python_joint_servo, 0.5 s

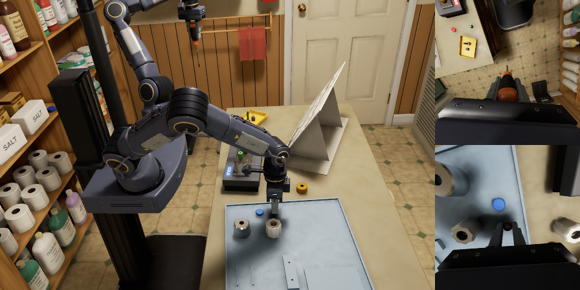R joints 11 48 14 92 -42 49 33, 512 -211 32, -1 0 -100, 7 100 0, 20. L joints -23 -28 -38 89 -37 105 45, 190 489 381, 0 -1 -100, -94 34 0, 29. Torso joints 574. Base. Camera 489 -1052 867, -14 81 -57, 99 10 -10
right.servo_j([0.198, 0.836, 0.249, 1.606, -0.736, 0.859, 0.571])
right.gripper.move(0.020)
left.servo_j([-0.395, -0.486, -0.663, 1.554, -0.650, 1.829, 0.785])
left.gripper.move(0.029)
torso.move(0.574)
base.move(0.000, 0.000, 0.000)

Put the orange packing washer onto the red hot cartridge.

right.servo_j([0.023, 0.700, 0.307, 1.640, -0.642, 1.021, 0.688])
right.gripper.move(0.000)
left.servo_j([-0.396, -0.485, -0.663, 1.553, -0.650, 1.829, 0.785])
left.gripper.move(0.000)
